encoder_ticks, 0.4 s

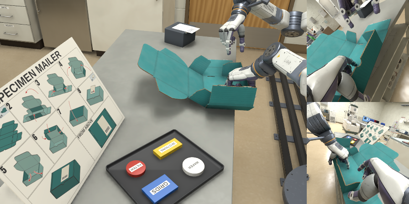R joints 54 31 -38 93 87 -77 -5, 553 -61 895, -23 34 -91, 57 81 16, 45, tips 15 6 125, 15 88 126, 6 44 74, -10 40 65, -21 39 59. L joints 87 45 -103 118 46 -55 63, 521 92 793, 4 -2 -100, -90 44 -4, 65, tips 17 9 123, 16 -99 125, 6 -43 74, -10 -40 66, -21 -39 60. Torso joints 568. Base. Camera 564 1031 1374, 23 -79 -57, -96 -28 0
2664,2400,1611,3111,3036,1175,1996,45,15,6,125,15,88,126,6,44,74,-10,40,65,-21,39,59,3041,2556,878,3389,2572,1423,2764,65,17,9,123,16,-99,125,6,-43,74,-10,-40,66,-21,-39,60,568,0,0,2048

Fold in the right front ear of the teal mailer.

2624,2382,1660,3054,3074,1235,2084,47,15,5,125,15,89,126,6,44,74,-10,40,66,-21,39,60,3041,2547,871,3373,2597,1420,2750,50,17,8,123,16,-91,127,6,-43,74,-10,-40,66,-21,-39,60,568,0,0,2048
